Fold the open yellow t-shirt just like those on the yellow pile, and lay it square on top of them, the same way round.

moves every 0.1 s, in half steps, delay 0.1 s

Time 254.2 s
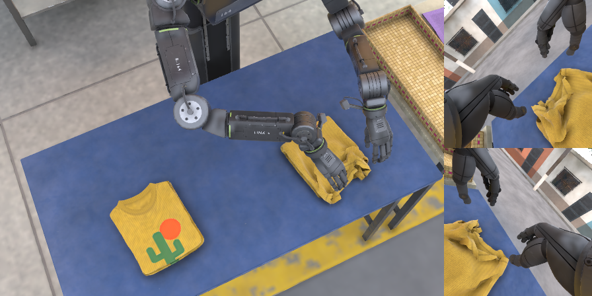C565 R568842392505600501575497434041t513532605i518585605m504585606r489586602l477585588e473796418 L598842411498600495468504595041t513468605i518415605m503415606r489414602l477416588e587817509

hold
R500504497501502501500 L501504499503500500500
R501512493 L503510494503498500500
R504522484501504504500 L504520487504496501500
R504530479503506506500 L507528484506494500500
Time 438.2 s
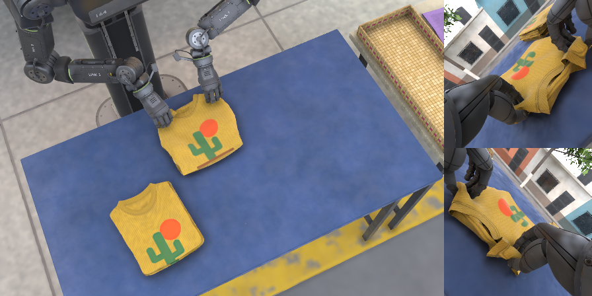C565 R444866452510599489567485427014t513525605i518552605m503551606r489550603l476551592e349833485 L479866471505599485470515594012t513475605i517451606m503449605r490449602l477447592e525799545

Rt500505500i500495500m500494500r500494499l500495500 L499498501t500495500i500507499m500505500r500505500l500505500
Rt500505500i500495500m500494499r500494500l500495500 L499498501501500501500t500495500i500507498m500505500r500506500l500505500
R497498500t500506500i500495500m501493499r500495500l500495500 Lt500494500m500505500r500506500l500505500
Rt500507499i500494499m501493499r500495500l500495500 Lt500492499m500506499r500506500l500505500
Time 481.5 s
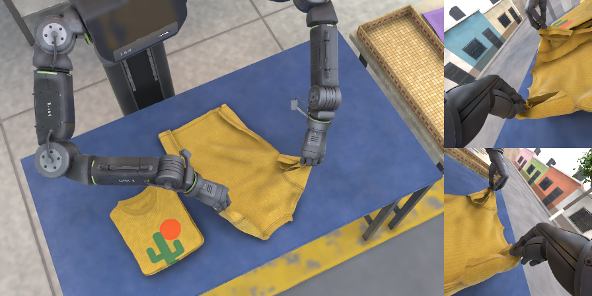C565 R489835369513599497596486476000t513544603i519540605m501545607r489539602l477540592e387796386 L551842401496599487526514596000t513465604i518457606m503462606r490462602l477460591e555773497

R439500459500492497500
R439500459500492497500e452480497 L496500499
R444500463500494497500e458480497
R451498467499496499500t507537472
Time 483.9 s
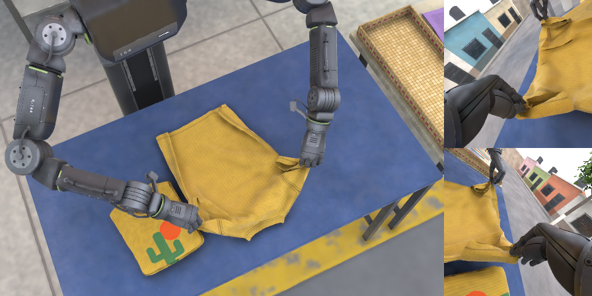C565 R471836356516599497597483483000t512544603i519540605m501545607r489539602l477540592e371791385 L550842400496599487526514596000t513465604i518457606m503462606r490462602l477460591e555774497

R523494509 L479478487500502500500
R528494512 L472474483
R535494513 L465474479499504499500
R538494516 L465476476497504500500
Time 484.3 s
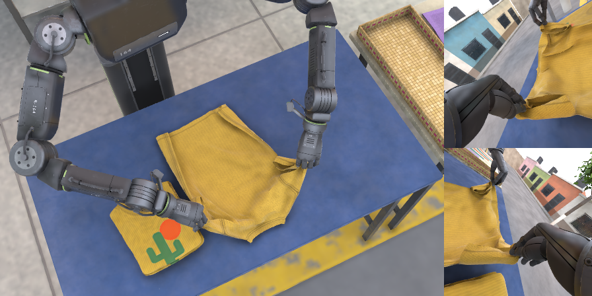C565 R476835358516599498597483483000t512544603i519540605m501545607r489539602l477540592e374791385 L547839398496599487527514595000t513465604i518457606m503462606r490462602l477460591e555772495

R535494513 L465480476497506500500
R528498512 L469488477e496494473
R523506509500502500500 L475496480500504500500
R517518506500504503500 L480506483500504500500
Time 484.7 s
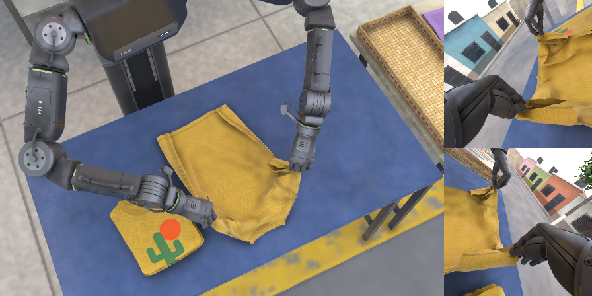C565 R482834359516599498597484483000t512544603i519540605m501545607r489539602l477540592e380792384 L542836394496599486529515594000t513465604i518457606m503462606r490462602l477460591e555771492

R513528504 L486518489
R508532503500504503500 L490526493501502499500
R503530503500504503500 L493528496
R500524503500502503500 L494524497
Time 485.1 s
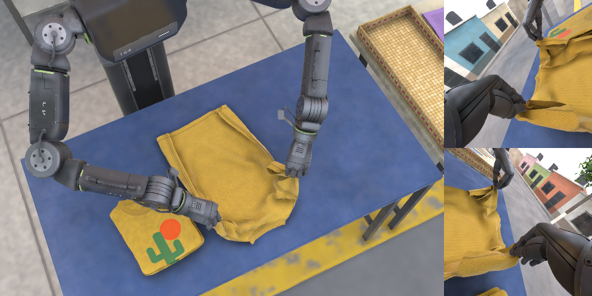C565 R484839360515599498597485480000t512544603i519540605m501545607r489539602l477540592e383794385 L540839391496599486531514594000t513465604i518457606m503462606r490462602l477460591e554772488

R499514501 L496516499
hold
hold
L497498503
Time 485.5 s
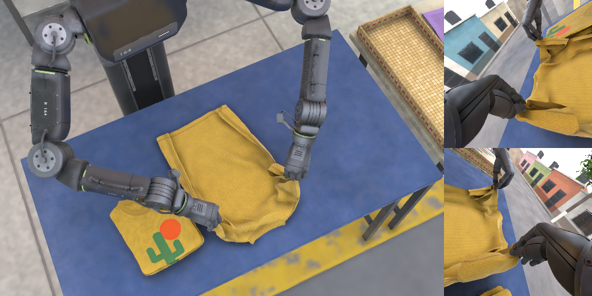C565 R484842360513599498597486480000t512544603i519540605m501545607r489539602l477540592e384795386 L539842391496599487531514594000t513465604i518457606m503462606r490462602l477460591e553774487

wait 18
R504500504500502500500 L500498503
R508502509
R517506514500504500500 L503500506500498500500
R524510519500504500500 L504502507
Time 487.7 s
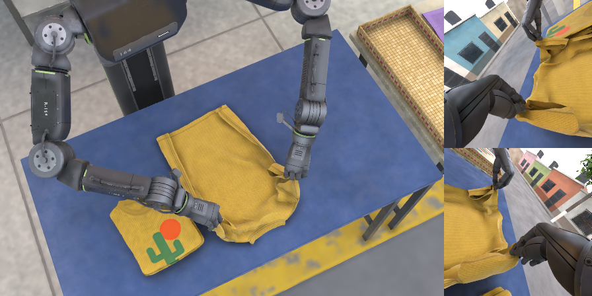C565 R485842360513599498597486479000t512544603i519540605m501545607r489539602l477540592e385795386 L539842391496599487531514594000t513465604i518457606m503462606r490462602l477460591e553774487

R531514523500506503500 L507502507
R537516529500506503500 L507502507
R539516531500508503500 L508502509501498499500
R541516533500508500500 L508504509
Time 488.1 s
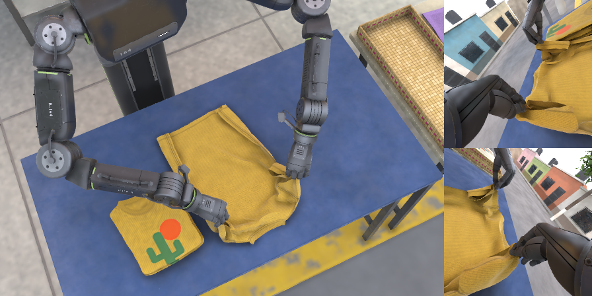C565 R490844363512599497596488476000t512544603i519540605m501545607r489539602l477540592e389797387 L541843392496599487530514594000t513465604i518457606m503462606r490462602l477460591e553774488

R539516534500508500500 L508502509
R539518534500506503500 L508502509500498500500
R538518536500506503500 L508502509
R537518537500508503500e544510513 L508502509500498500500
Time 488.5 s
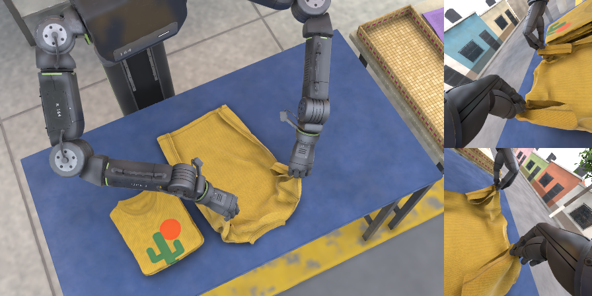C565 R497847369511599497595489472000t512544603i519540605m501545607r489539602l477540592e396800389 L543843393496599487529513595000t513465604i518457606m503462606r490462602l477460591e553774489

R535518538500508503500 L508502509
R534518537500508503500 L508502509501498499500
R532518538500508503500 L508502509
R534520540501508501500 L508502509
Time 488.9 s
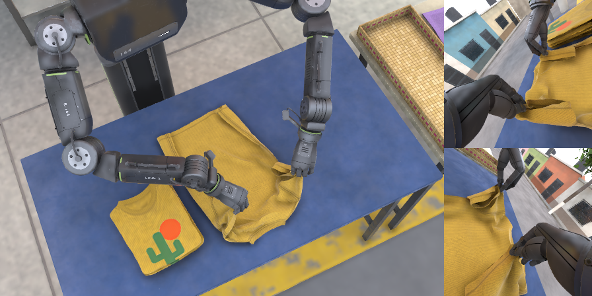C565 R503851375509600497594491468000t512544603i519540605m501545607r489539602l477540592e403802391 L545844395496599487528513595000t513465604i518457606m503462606r490462602l477460591e554775490

R532522541503508503500 L508502509500498500500
R531522540501508504500 L508502509
R531524540501510504500 L508504509
R531524537500510503500 L508504509500498500500
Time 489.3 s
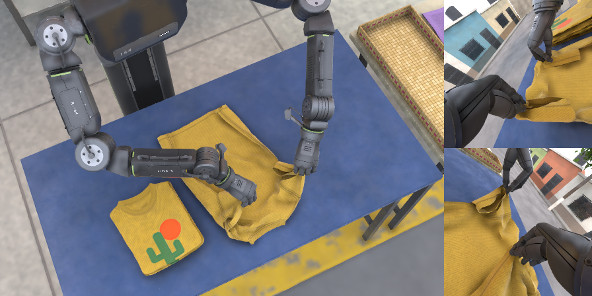C565 R509855381507600498593493463000t512544603i519540605m501545607r489539602l477540592e410805396 L547845396497599488527513595000t513465604i518457606m503462606r490462602l477460591e554775491

R534526531501512501500 L507502507
R535526524501512501500 L507500507501498499500
R532526516500514500500 L507500507
R530522510500512500500 L506502506
